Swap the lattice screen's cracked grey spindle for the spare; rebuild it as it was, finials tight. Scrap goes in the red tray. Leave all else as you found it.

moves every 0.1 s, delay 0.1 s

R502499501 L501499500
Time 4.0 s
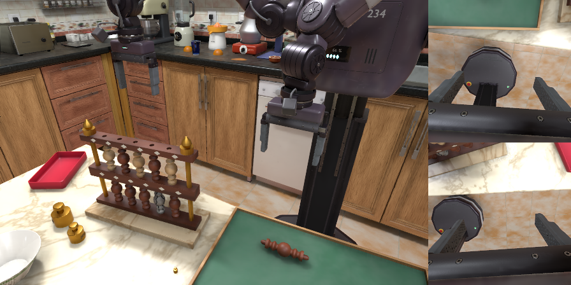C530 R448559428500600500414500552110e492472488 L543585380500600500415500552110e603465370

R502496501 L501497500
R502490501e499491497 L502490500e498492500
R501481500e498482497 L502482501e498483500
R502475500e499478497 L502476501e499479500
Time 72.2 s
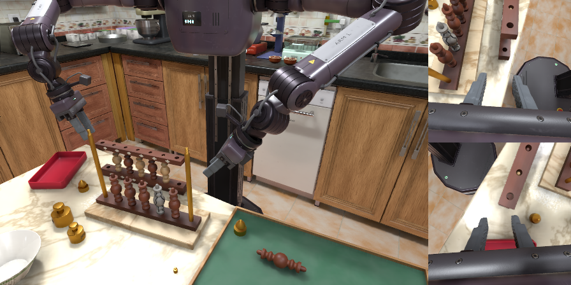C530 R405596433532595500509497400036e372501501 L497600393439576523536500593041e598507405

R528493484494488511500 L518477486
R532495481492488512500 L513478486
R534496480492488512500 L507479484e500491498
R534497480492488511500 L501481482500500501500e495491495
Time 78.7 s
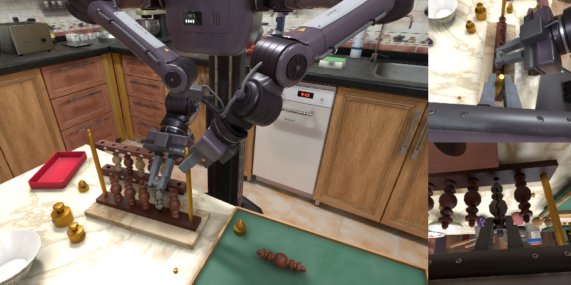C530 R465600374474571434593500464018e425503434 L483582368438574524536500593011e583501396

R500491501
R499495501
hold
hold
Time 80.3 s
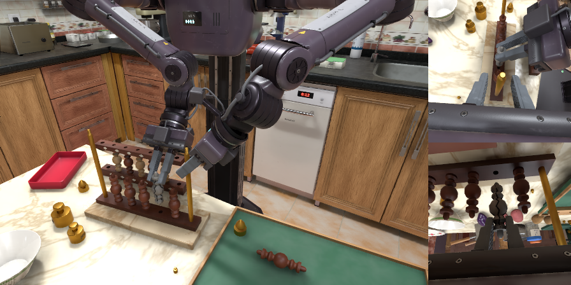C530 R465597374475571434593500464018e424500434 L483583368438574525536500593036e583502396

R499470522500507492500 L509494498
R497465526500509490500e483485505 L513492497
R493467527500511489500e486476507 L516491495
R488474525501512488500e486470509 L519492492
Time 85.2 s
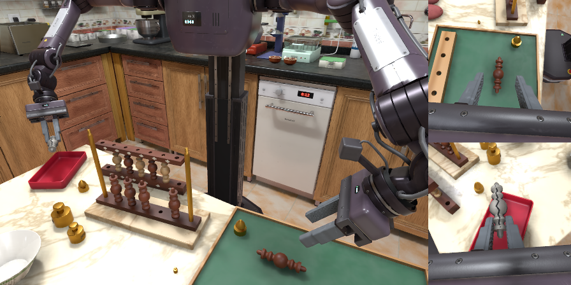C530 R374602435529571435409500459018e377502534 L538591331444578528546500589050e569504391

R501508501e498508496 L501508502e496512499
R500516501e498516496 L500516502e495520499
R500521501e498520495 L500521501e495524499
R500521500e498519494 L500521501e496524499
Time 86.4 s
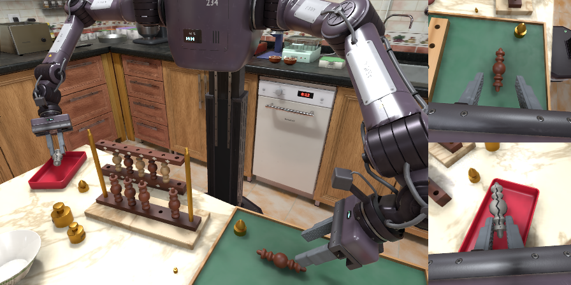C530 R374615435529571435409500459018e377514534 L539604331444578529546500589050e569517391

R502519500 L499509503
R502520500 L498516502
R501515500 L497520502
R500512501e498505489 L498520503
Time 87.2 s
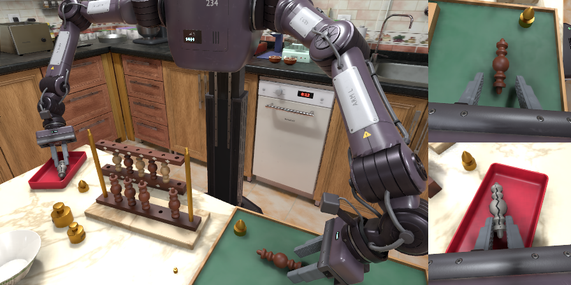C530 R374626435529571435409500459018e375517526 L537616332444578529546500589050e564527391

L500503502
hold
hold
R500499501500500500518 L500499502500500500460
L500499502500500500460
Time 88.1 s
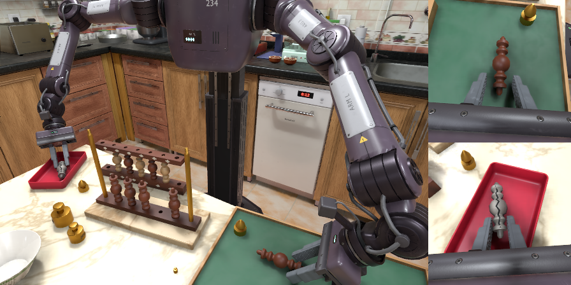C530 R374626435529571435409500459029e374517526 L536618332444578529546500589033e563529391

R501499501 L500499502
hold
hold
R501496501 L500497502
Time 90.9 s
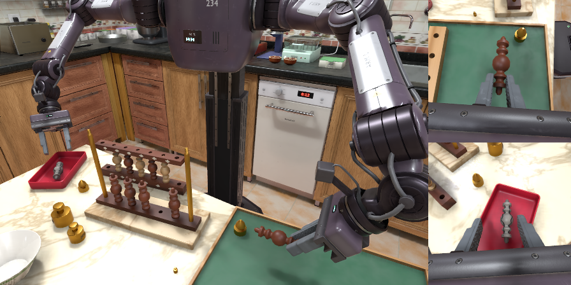C530 R375610435530571436410500457055e378513536 L533601333447581526550505587019e571513391

R510492501500491501500 L480461512488509495500e516476509
R512497501501490501500 L480467514488510495500e518479510
R513498500501489501500 L481475516487510495500e515484510
R513499500501488501500 L481483518487510495500e516488510
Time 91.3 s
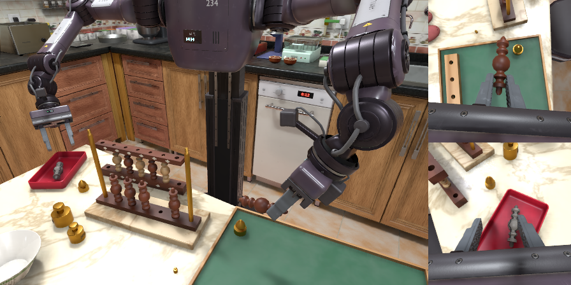C530 R380607435538572442416500445055e378513536 L524585338457589516562516577019e581500396

R513499501501488501500 L481489520486510495500
R513499501501489501500 L481494522486510494500
R513498502501489501500 L481495523486510494500
R512498502501488501500 L482494523486511495500
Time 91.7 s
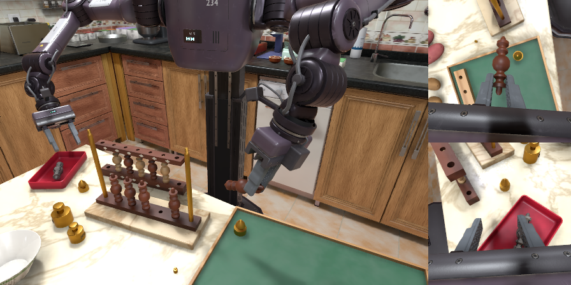C530 R385607435546573451428499431055e376513531 L516581347466594502575526561019e588496400

R512499501501488502500 L482494522486511495500
R513499501501489502500 L482495522486510494500
R512499501501489501500 L481494522486510494500e491489498
R512499501501489501500 L481494522486510495500
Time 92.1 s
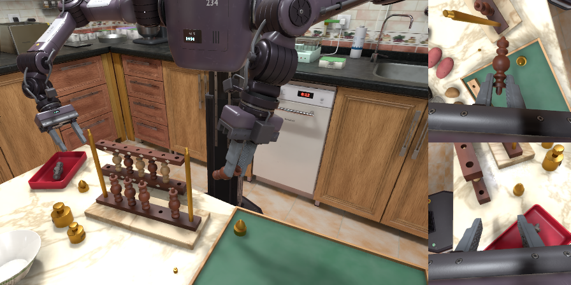C530 R390607435553575461441499419055e375514527 L507579357473595486586530542019e590493402

R512500501501489501500 L481493522486511495500
R514501501501489501500 L481493522486511494500
R515504500501491501500 L481494522486510494500
R515508499501493501500 L481494522486510494500
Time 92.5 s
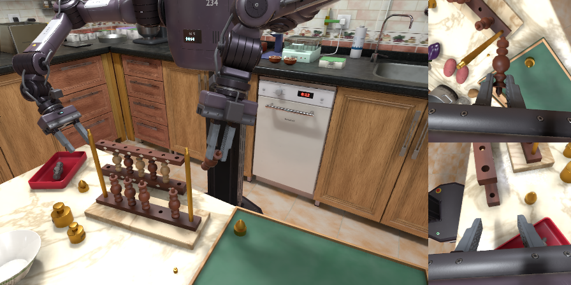C530 R396607435557576471456499410055e373515521 L499576367477592469593530520019e585488401

R516512498501494500500 L480493522486510494500
R517514497500496500500 L480492522486510495500e465483493
R516515496500497501500 L480492522486511495500
R514513497 L480494520486511494500
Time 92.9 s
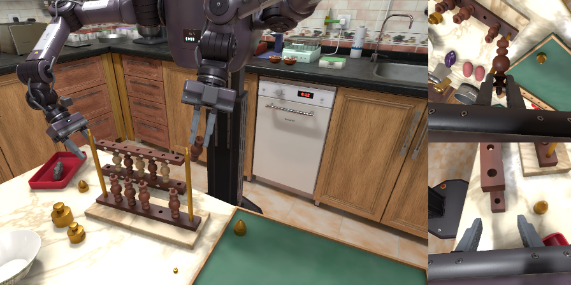C530 R402613433559577476463500407055e372517514 L490573376478585452597524499019e572482398

R510509498 L479498515486510494500
R506505499 L476503507486510494500
L472509499485510494500
L471516491486510495500
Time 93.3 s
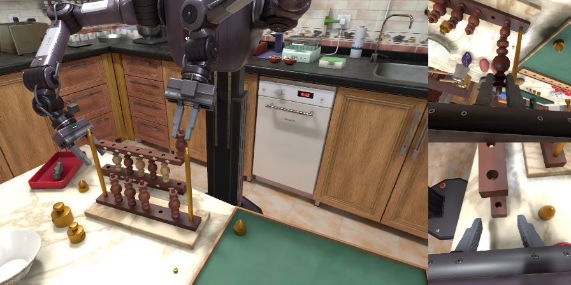C530 R406617432559577477464500407055e372518511 L479573382477575438597512479019e551478396

L472523484488509496500e457516500
L477527483490508496500e466520499
L484531488493506497500e473524498
L492533493496503499500
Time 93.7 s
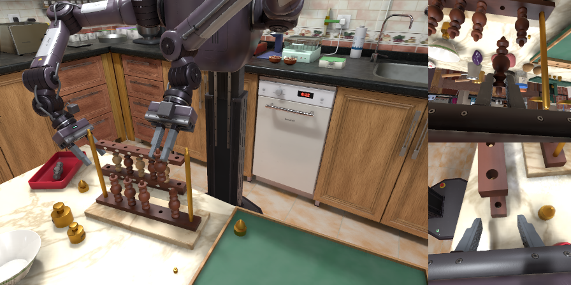C530 R406617432559577477464500407055e372518511 L466584375473565429594501465019e532484396

L498533497e492531493
L501528500e502532491
L502520501e504526493
L502510501e503515496
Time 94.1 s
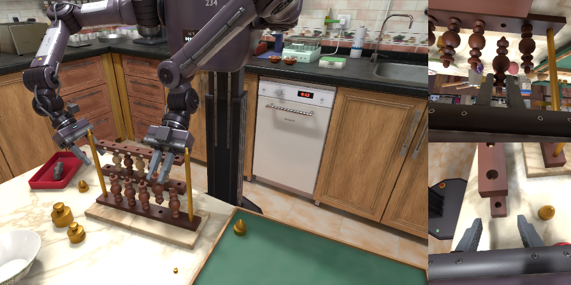C530 R406617432559577477464500407055e372518511 L465598374472563428593499463019e527497394

L502503501
hold
hold
hold
hold
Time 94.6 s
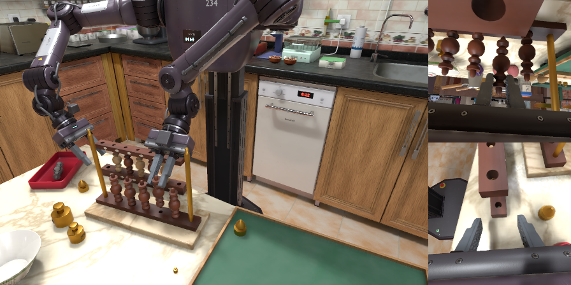C530 R406617432559577477464500407055e372518511 L465600374472563428593500463019e528501393

L502499500499500500500
L502499500
hold
hold
L501501500501500501500
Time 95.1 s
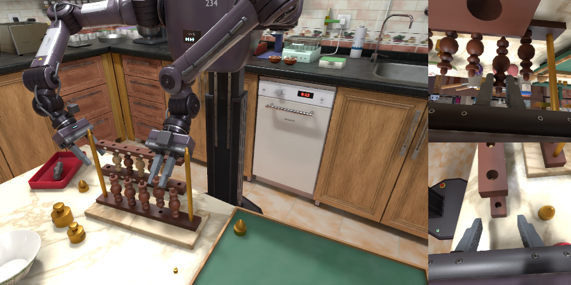C530 R406617432559577477464500407055e372518511 L465600374472563427593499463019e528501393

L501503500
L501505500501500501500
L500507501501500502500e505509497
L500508501e507512497
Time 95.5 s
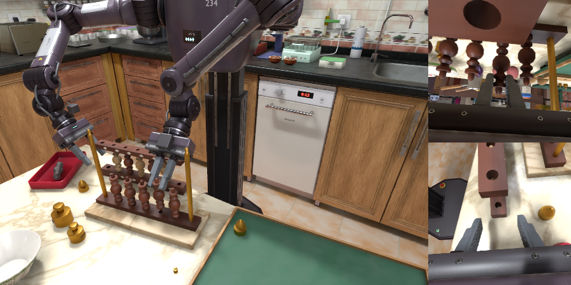C530 R406617432559577477464500407055e372518511 L465602374471564428593501463019e529501393

L501508501e503512497
L501508501
L502510502
L502511502e499507500
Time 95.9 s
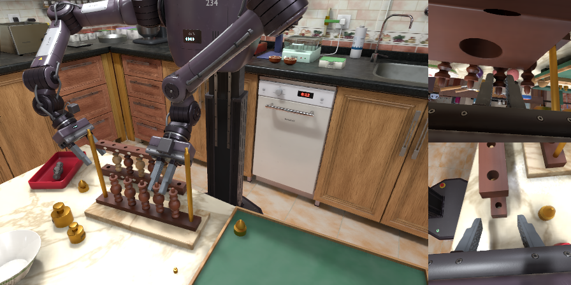C530 R406617432559577477464500407055e372518511 L465605374470563428593502464019e531506392

L502511502e502510499
L502511502e504511499
L502512502e504510499
Le502507498
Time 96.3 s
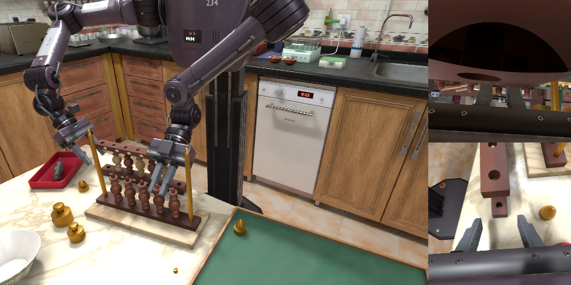C530 R406617432559577477464500407055e372518511 L465606374470561427593502464019e532509391

hold
hold
L502508501
L502504501503500499519
L502503501
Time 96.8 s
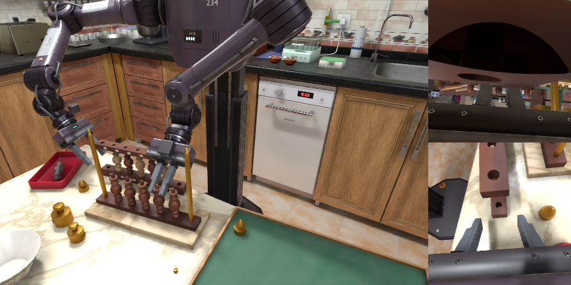C530 R406617432559577477464500407055e372519510 L464606374470561427593502464019e533510391

hold
hold
hold
hold
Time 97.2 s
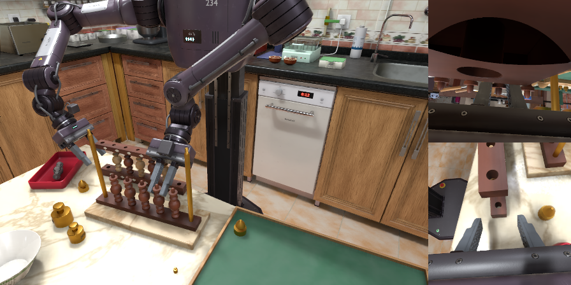C530 R406617432559577477464500407055e372518511 L465606374470563428593502464029e533510391

L501498502
L503494506
L505490510
L507485517501500499500
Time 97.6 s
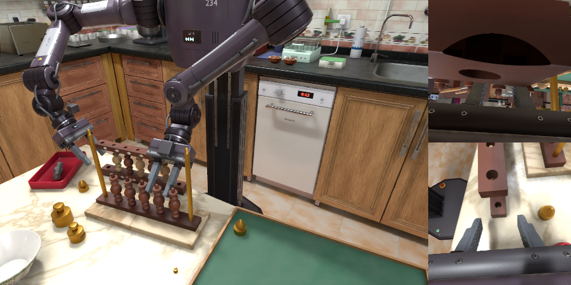C530 R406617432559577477464500407055e372518511 L465606375470563428593502464038e534510391

L510480523503499499500
L512478526507495498500e496497500
L513479528511492496500e486482504
L513481526513490496500e489476504
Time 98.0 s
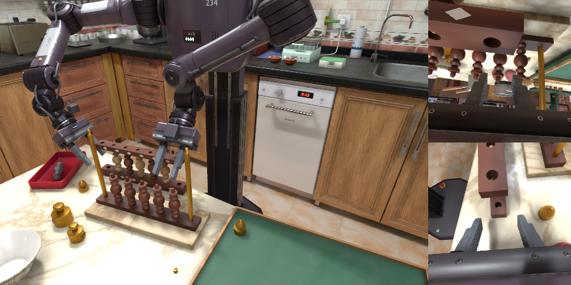C530 R406617432559577477464500407055e372518511 L469598384474568432594503466038e535510390

L513486522514489497518e495475504
L513491516514489499500e503474503
L511495511514488501500e507474503
L510499508515488502500e511476503
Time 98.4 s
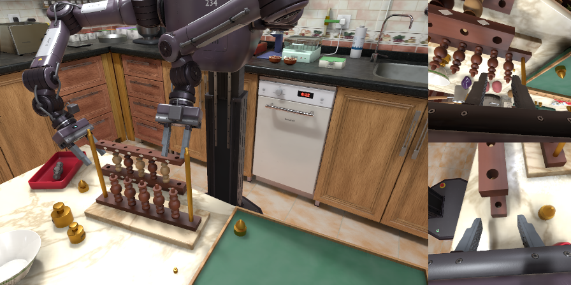C530 R406617432559577477464500407055e372518511 L474591393486582444598504482038e533498392

L509501506515488503500e514481502
L509501504514488504500e520491499
L508501504513488504500
L508502505514488504500
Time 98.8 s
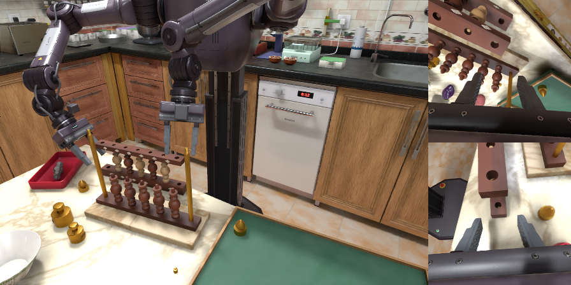C530 R406617432559577477464500407055e372518511 L478591395492592461600510502056e539490392

L509502505514488504500
L509501504514488504500
L508501504514488503500
L507501505514488503500
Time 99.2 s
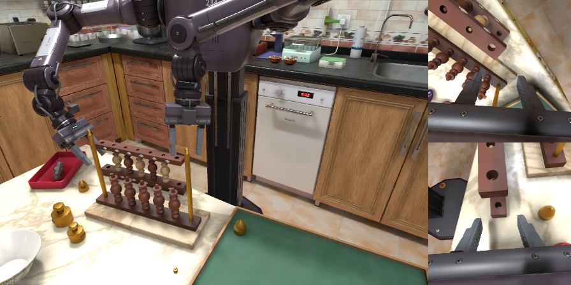C530 R406617432559577477464500407055e372518511 L481592397492598480597512523056e550493391

L507500505513488504500
L508500505513488504500
L508500505514488504500
L507500504514488504500
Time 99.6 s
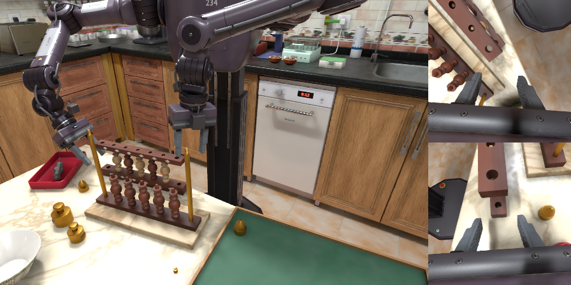C530 R406617432559577477464500407055e372518511 L484593399490599499590510543056e560498390

L507501504513488504500
L505504504512488505500
L504507504512488505500
L502511503511487506500
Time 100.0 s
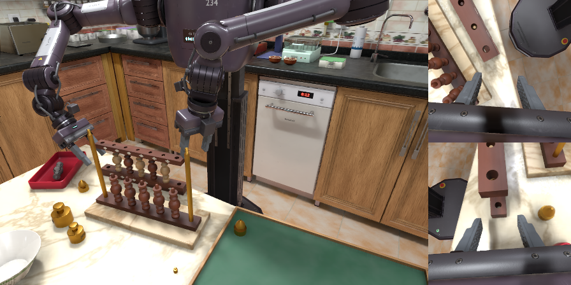C530 R406617432559577477464500407055e372518511 L487594401482597517580504560056e570503391

L500516502509486508500
L499521501507486509500
L498523501506486510500
L497524502506485510500
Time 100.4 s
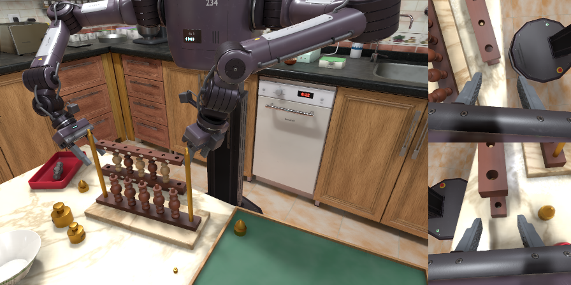C530 R406617432559577477464500407055e372518511 L486601401467591526565502576056e579511394

L496524501506485509500
L496523501506486509500
L497521500506487509500
L499516500504490507500
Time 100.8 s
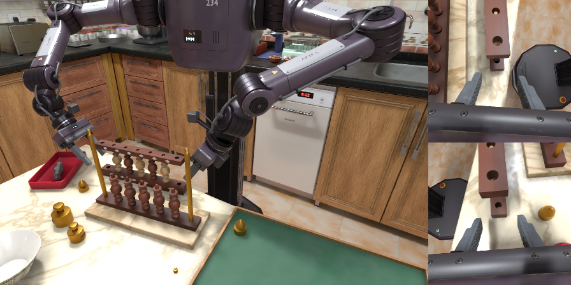C530 R406617432559577477464500407055e372518511 L484612402449582525546501589056e586521398

L500509501502494504500
L500504501
L500501500500499501500
hold
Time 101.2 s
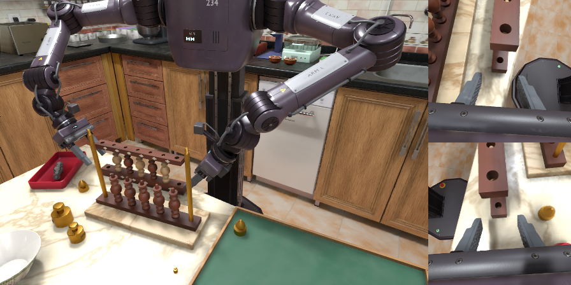C530 R406617432559577477464500407055e372518511 L484617402441578523536500593056e589525400

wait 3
L501499501
L500499501
hold
hold
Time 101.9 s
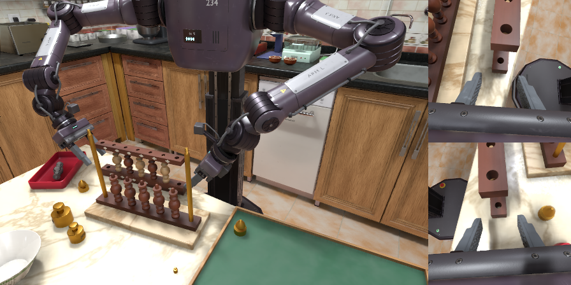C530 R406617432559577477464500407055e372518511 L483617402441577523536500593056e589526400

hold
R504503500 L498503502
R507508499 L494508504
R511514497 L489514505500501500500
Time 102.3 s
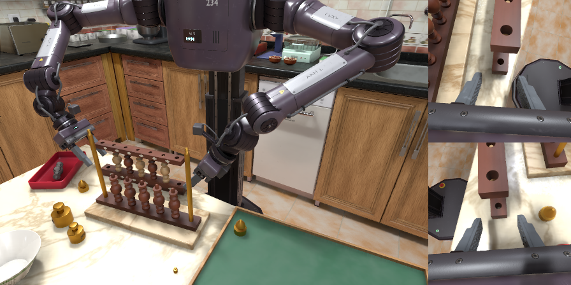C530 R407618432559577477464500407055e372519511 L482618402441577523536500593056e589526400

R514518496 L486518506
R513517496 L487517506
R511513498 L490513505
R508508499 L494508503
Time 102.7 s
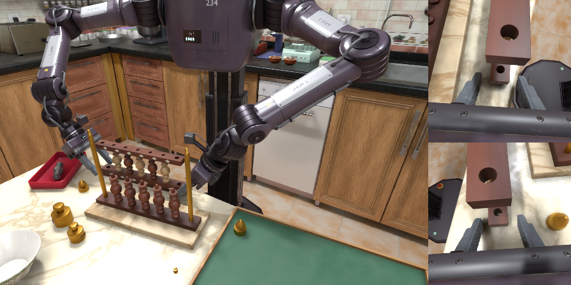C530 R412626430559577477464500407055e372522506 L477625404441577524537500593056e582531398

R505504500 L497505502
R502501500
hold
hold
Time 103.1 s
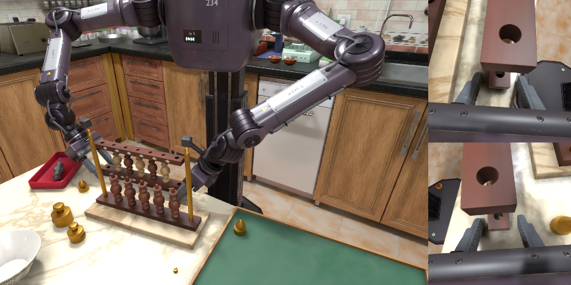C530 R413628429559577477464500407055e372523504 L475627405441577523537500593056e580533398

R501499501500500500460 L501499500500500500460
R501499501500500500460 L501499500500500500460
R501499501500500500460 L501499501500500500460
Le497498498
R501499500500500500460 L501500501500500500460
L500500501500500500470
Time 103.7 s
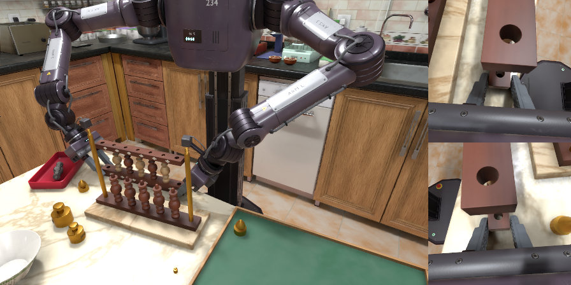C530 R413627429559577477464500407030e373523504 L475627405441577523537500593030e579532397

hold
hold
R501497500 L501498501
R501493500 L501494500
R502484500 L501484500
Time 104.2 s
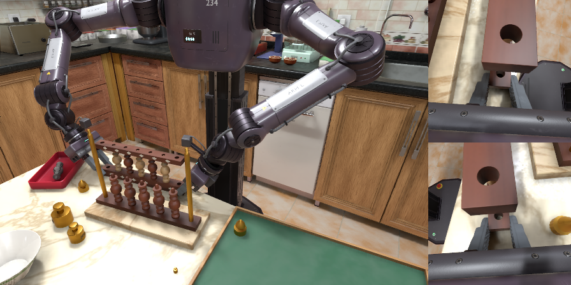C530 R413627429559577477464500407029e373523504 L475627405441577524537500593030e579532397

R502473499 L501473499
R502463497 L501464497
R503456496e499485510 L502457496e510479500
R503452495e499485509 L503452495e509477500
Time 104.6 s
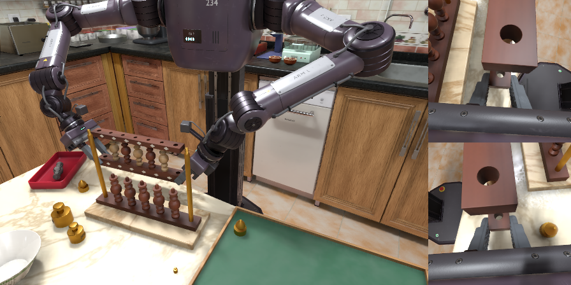C530 R414614428559577477464500407029e372520508 L475614404441577523537500593030e583528397

R503450494e500488509 L503451495e508477501
R503450495e500489507 L503451495
R503450495 L503451495
R503451495 L503451495
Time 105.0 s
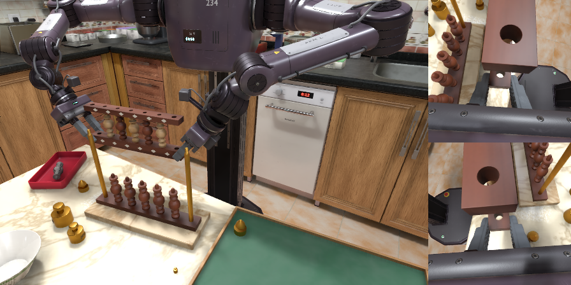C530 R414592426559577477464500407029e372514514 L476593401441577523537500593030e588517398

R503451495 L503451495
R503453493 L503454493
R505457490 L504458490
R506464484 L506465484
